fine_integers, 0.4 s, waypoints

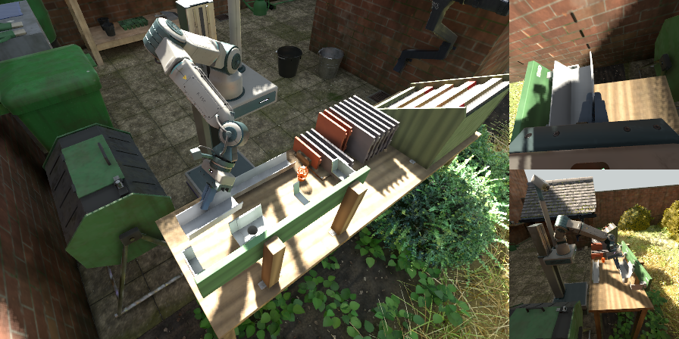R 574 -415 297, 18 -64 -75, -97 0 -23, 2. Base. Camera 1015 -571 965, -52 40 -75, 60 80 1
57428,-41494,29699,18101,-19616,9042,152,0,0,0

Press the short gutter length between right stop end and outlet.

64060,-43281,28046,17732,-19852,8937,0,-8,0,-2
